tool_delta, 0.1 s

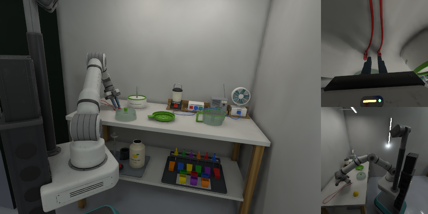R -301 422 1323, 43 87 -22, 67 -15 72, 18. Base. Camera 452, 2 30 95, 100 -6 0

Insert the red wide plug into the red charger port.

R501507502506500497501 B500500500
